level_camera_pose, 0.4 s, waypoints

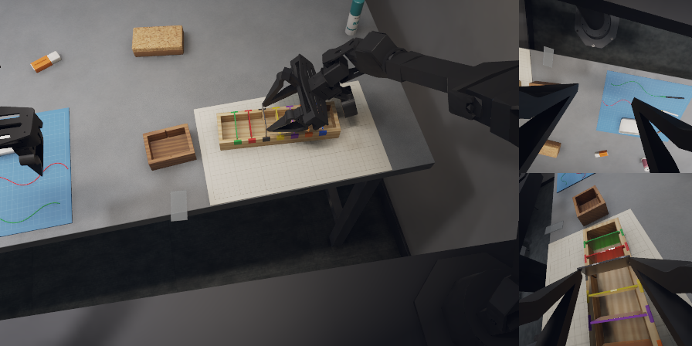R 23 713 463, -72 67 -16, -13 9 99, 59. L -346 557 270, 4 100 -4, -99 3 -13, 66. Camera 767, 0 90 43, 100 0 0
R506678366428567484487509599059 L413639318504600496401503487066

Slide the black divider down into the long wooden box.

R506678366427567485487507599055 L413639318503600495401503487066
